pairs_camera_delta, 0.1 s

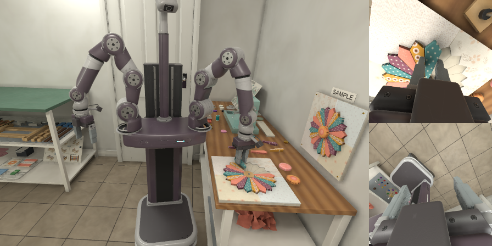R -487 75 955, -3 93 38, -90 -19 39, 94. L 279 183 953, -3 93 38, 96 -8 28, 24. Base. Camera 576, 3 -92 -38

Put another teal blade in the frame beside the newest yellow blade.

R: position x=+0 y=+0 z=+0 rotation rx=-0.1 ry=+0.0 rz=+0.0 | L: position x=-2 y=+8 z=+3 rotation rx=+0.0 ry=-0.1 rz=+0.0 grip=-6 | base forward=+0 left=+0 turn_left=+0.0
